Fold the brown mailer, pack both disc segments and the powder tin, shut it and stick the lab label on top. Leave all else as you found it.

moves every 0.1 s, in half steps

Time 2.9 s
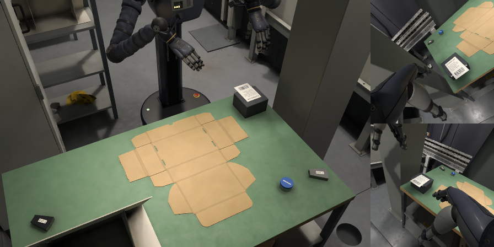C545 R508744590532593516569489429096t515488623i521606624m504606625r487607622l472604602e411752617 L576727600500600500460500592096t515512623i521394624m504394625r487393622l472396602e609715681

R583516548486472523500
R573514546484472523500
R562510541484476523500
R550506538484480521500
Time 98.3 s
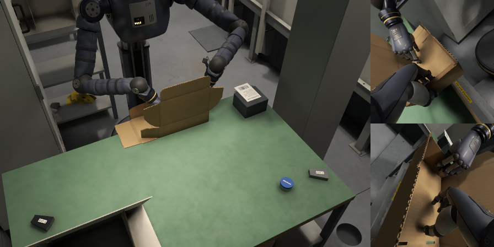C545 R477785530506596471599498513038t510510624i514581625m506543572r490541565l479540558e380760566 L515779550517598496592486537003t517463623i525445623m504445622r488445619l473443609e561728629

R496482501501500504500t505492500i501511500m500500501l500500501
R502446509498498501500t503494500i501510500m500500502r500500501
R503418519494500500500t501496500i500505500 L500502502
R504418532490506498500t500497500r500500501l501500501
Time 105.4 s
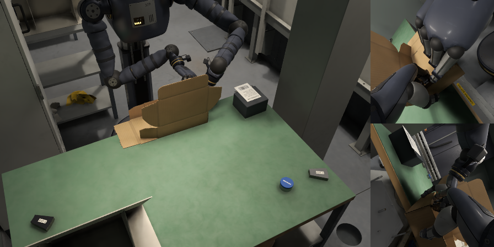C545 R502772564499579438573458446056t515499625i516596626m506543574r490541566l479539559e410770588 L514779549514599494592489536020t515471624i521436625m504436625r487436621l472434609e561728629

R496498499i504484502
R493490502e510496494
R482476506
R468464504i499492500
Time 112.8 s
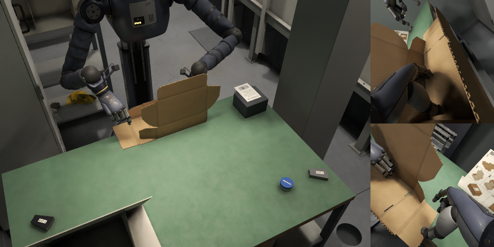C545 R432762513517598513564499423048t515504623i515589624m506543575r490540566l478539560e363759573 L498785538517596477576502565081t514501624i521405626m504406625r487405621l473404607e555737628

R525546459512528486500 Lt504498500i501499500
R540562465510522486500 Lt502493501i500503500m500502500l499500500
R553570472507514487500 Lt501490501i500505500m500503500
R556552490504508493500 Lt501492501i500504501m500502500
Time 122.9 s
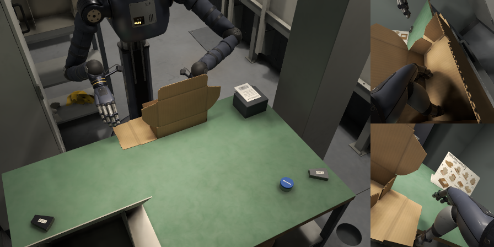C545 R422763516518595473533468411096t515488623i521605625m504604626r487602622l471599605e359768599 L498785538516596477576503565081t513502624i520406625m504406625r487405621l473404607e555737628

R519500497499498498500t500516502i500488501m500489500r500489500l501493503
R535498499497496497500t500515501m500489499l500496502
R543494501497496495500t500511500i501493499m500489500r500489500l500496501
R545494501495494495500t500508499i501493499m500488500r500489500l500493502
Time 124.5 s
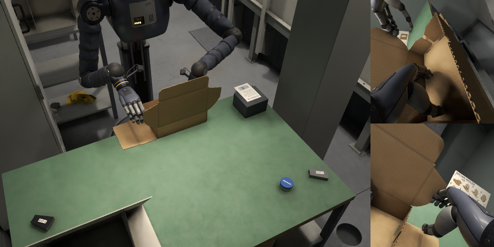C545 R452758511531589466538456419057t515511624i521583625m504583625r488583622l472586609e380772590 L498785538516596477576503565081t513502624i520406625m504406625r487405621l473404607e555737628

R523512458500512500500
R522512464500510500500
R504506493502504500500
R486500523502496500500
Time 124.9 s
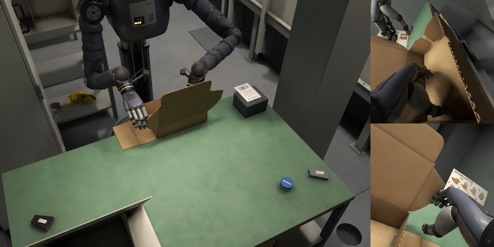C545 R455759505528589464532456416056t515511624i521581625m504583625r488583622l472586609e385772588 L498785538516596477576503565081t513502624i520406625m504406625r487405621l473404607e555737628

R478498538500492500500i500503500
R472500538
R452520533496508501500i500501500
R430542525489522501500i500499500
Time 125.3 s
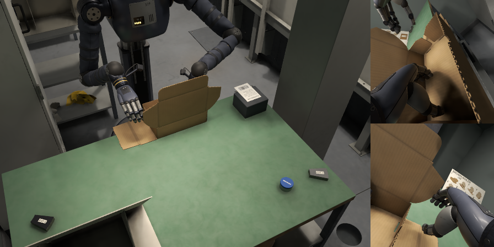C545 R447760514529588462532454417058t515511624i521584625m504583625r488583622l472586609e377773598 L498785538516596477576503565081t513502624i520406625m504406625r487405621l473404607e555737628

R420550523487530503500i500499500
R418550522487532503500e471498614
R420552521487534503500e456484598
R420552521485534500500e462478593
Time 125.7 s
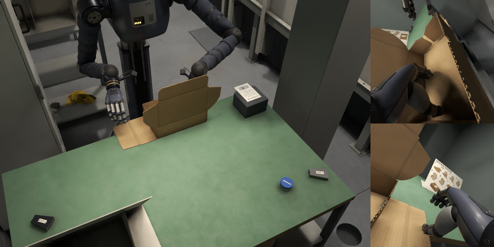C545 R428770520517584448513446417057t515511624i521583625m504583625r488583622l472586609e369772622 L498785538516596477576502565081t513502624i520406625m504406625r487405621l473404607e555737628

R422552521485532500500e473476590
R427548520487530503500e481478574
R456530509493518502500e491486541
R488512499e499496512
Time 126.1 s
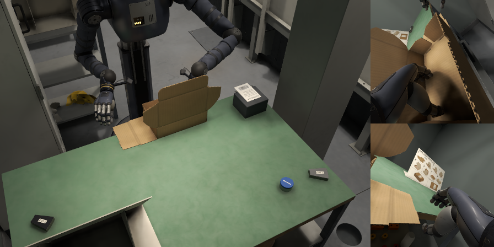C545 R413778524505578438497438422057t515511624i521583625m504583625r488583622l472586609e364768637 L498785538517596477576502565081t513502624i520406625m504406625r487405621l473404607e555737628

Re502500500
hold
R503508495
R504528493e495500497
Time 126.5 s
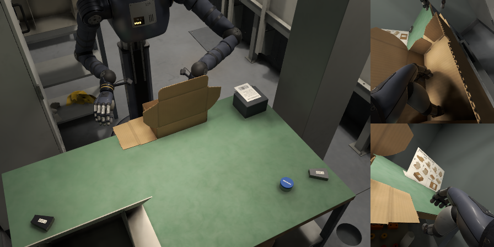C545 R413779524505578438497438422057t515511624i521583625m504583625r488583622l472586609e364768638 L498785538516596477576503565081t513502624i520406625m504406625r487405621l473404607e555737628

R506546491e486498490
R506556491e485498488
R507554489e489500485
R518532480e504508476
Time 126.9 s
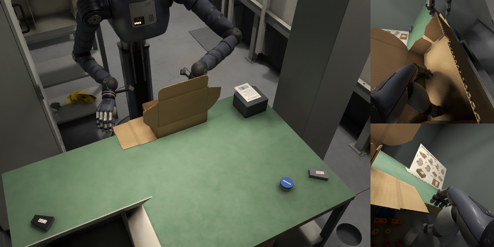C545 R414789523505578438497438422057t515511624i521583625m504583625r488583622l472586609e362767635 L498785538516596477576503565081t513502624i520406625m504406625r487405621l473404607e555737628

R528508470
R528488470502498499500e521514474
R523472475503494497500
R511454482501492494500
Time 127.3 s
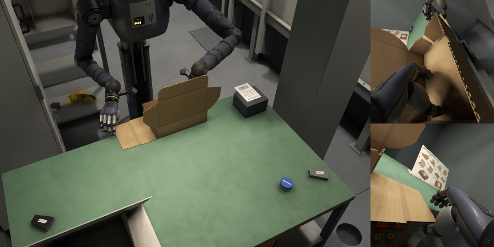C545 R419787518507579439497439421057t515511624i521583625m504583625r488583622l472586609e365770629 L498785538516596477576503565081t513502624i520406625m504406625r487405621l473404607e555737628

R504440491502490492500
R507434496504488491500
R515434500504488491500
R522438504504488491500e473492460
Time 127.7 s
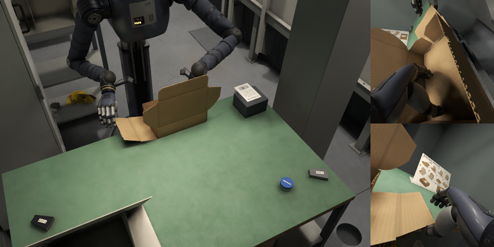C545 R421772518517579441500440420059t515509624i521583625m504583625r488583622l472586609e357768622 L498785538517596477576503565081t513502624i520406625m504406625r487405621l473404607e555737628

R530442506506488491500e480494456
R537446508509486490500t501502500e486494449
R544452507511482488500t501503500
R549460509518478488500
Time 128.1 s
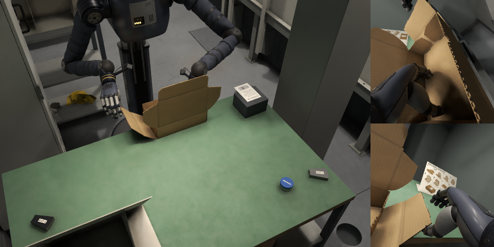C545 R428761521528580447504444417059t514509624i521583625m504583625r488583622l472586609e354766611 L498785538517596477576502565081t513502624i520406625m504406625r487405621l473404607e555737628

R556466508521476489500
R560474507523474491500
R564484508524474494500t502503501
R566494509525476500500
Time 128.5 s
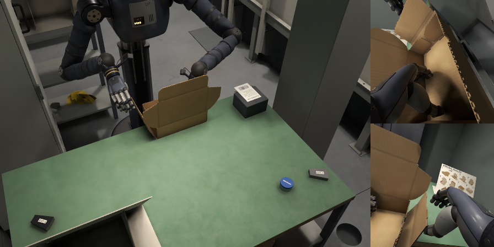C545 R442754525543585469518458411057t515511624i521583625m504583625r488583622l472586609e356765595 L498785538517596477576502565081t513502624i520406625m504406625r487405621l473404607e555737628

R564504508523476506500t501504500i500496500m500496500r500497500l500496500
R547512502520476511500t501511499i500494500m500497500
R526518496513476516500t502524496i500487499m500493499r500496500l500496500
R514516493502472515500t503536490i500481497m500489498l500499500
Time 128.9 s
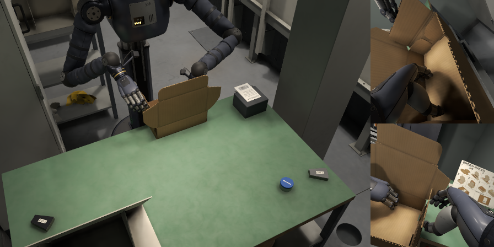C545 R452755528540591489537473411041t515522624i521576625m504579625r488580622l472581609e361763581 L498785538516596477576502565081t513502624i520406625m504406625r487405621l473404607e555737628

R510514492497468512500t500493501i500502500m500499500
R510510494494466509500i500509501
R510508494490466506500t498478505i500512502m500503501r500497500l500497500
R510508494490466506500t499490501i500509501m500502501r500500499l501500500
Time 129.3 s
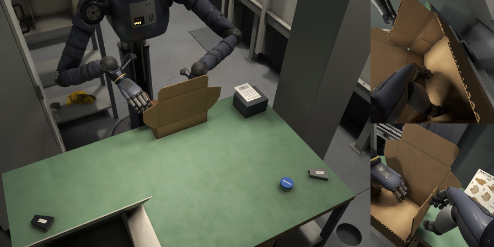C545 R453757528535593493560472425044t515519625i521576625m504577625r488579622l472581609e356757575 L498785538517596477576503565081t513502624i520406625m504406625r487405621l473404607e555737628

R510508494490466506500t500496500i501508500m500502500r500501500l500501500
R512510495490466506500r500502500
R512510495488466505500t500497500i501507500m500503500r500503500l500502500
R510514494486466505500i501506500m500502500l500502500
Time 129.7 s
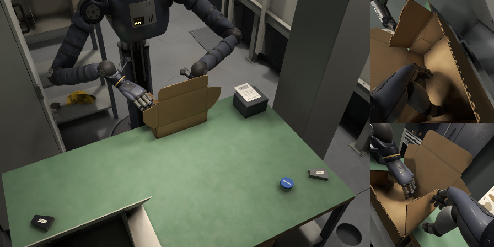C545 R455758528532594494577470443051t515515625i520581625m504579625r488579622l472581609e352751571 L498785538516596477576503565081t513502624i520406625m504406625r487405621l473404607e555737628

R510516494485466502500t500496500i501507500m500503500r500504500l500504500
R512518495485466502500
R512518495485468502500t500497500i501505500m500503500r500503500l500503500
R512522495483468502500 L508530500
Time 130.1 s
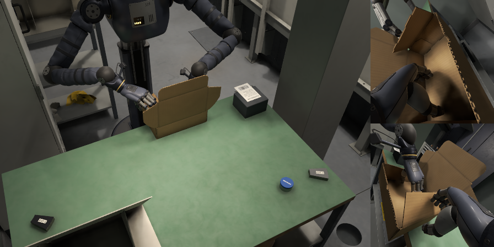C545 R456761528532594490590466472059t515511625i521587625m504583625r488584622l472586609e349747568 L498785538516596477576503565081t513502624i520406625m504406625r487405621l473404607e555737628

R511526497483468502500i502501500m500501500r500500499l501500500
R513530497481474501500i502499500r500499500l500499500
R516534496480478499500t500503500i501497500m500496500r500496500l500496500
R516536496484480498500i500495500
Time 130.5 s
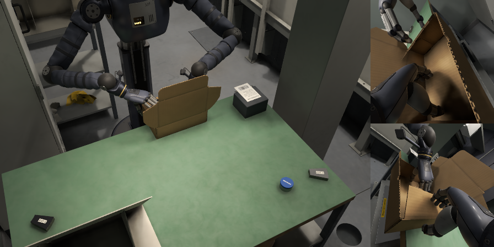C545 R459767528535592483593464496060t515510625i522588625m504583625r488583621l472585609e349746567 L498785538517596477576502565081t513502624i520406625m504406625r487405621l473404607e555737628

R514534493487480501500t500504500i499494500m500495500r500495500l500496500
R515532491488476505500t500504500i500494500m500496500l500497500
R513528489491470510500i500495500m500496500r500496500l500496500
R509524488493468511500t500504499i500495500m500500501r500497500l500496500
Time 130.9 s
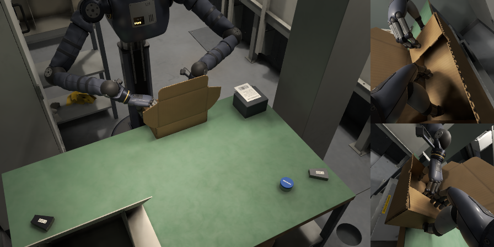C545 R461773527536592481593467517049t515515625i521581625m504577625r488578621l472580609e353746564 L498785538517596477576502565081t513501624i520406625m504406625r487405621l473404607e555737628

R508522485495468511500t500504499i500495500m500501500r500496500l500496500
R506522485498468514500t500499500i500495500
R505522487502472515500t501506499i500497500m500497499r500497500l500498500
R503522488507480514500
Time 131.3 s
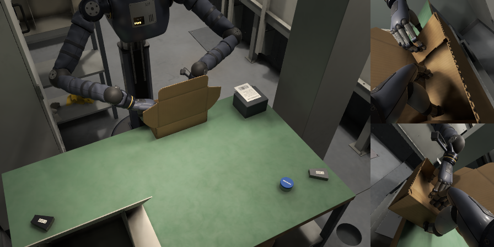C545 R462777525531594488589476539045t515517624i521577625m504578625r488574622l472576609e360745558 L498785538517596477576502565081t513501624i520406625m504406625r487405621l473404607e555737628

R501520490509488513500t501507499i500498500m500497500r500498500l500498500
R501520490509494513500t500505500i500497500m500497500r500498500l500498500
R500518492510496511500i500496500l500498500
R500514492506498508500i500495500m500497500r500498500l500498500
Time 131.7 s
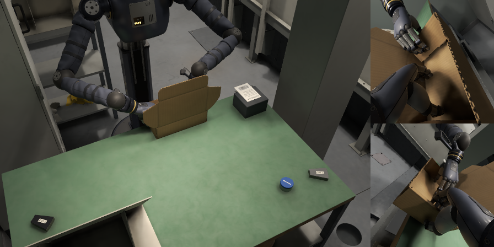C545 R462779525524597496588480544038t515522624i521575625m504574625r488572621l472574609e365744555 L498785538517596477576502565081t513501624i520406625m504406625r487405621l473404607e555737628

R501510494503500505500t500504500m500497500r500498500l500498500
Rt500506499i500495499m500497500r500497500l500497500
Rt500508499i500495499m500497500
Rt500509498i500494499m500496499r500498500l500497500
